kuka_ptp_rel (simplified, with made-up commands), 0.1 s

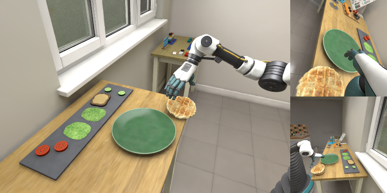R joints 29 41 82 71 -93 -55, 496 -408 104, 0 0 -100, 54 84 0, 96, tips 15 -36 106, 21 130 107, 4 131 108, -13 131 104, -31 125 84. Torso joints 424. Base. Camera 534 338 582, 15 -81 -57, -98 -20 2

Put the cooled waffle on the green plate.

; hold
